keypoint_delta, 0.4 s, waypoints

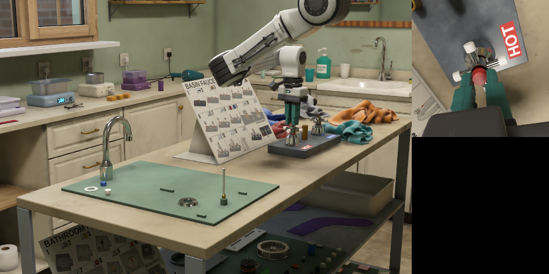R 300 407 2004, 0 100 0, 68 0 -73, 17. Base. Camera 529, 0 23 97, 100 0 0

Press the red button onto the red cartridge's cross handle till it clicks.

R500507500505499495494499507
